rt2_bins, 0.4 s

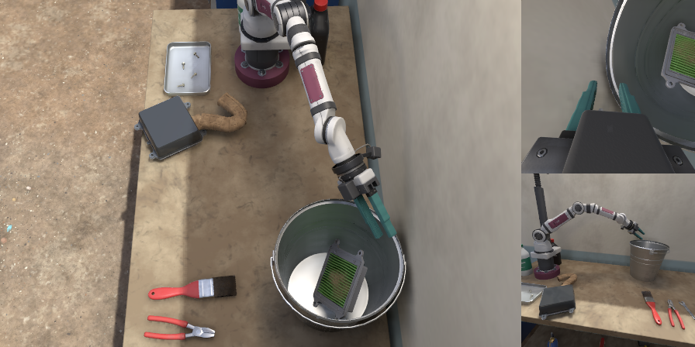R 685 246 300, 74 46 -50, -29 -45 -84, 34. Camera 1143 -10 1437, -47 0 -88, 2 100 -1

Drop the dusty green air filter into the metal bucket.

0 118 122 142 128 128 128 147
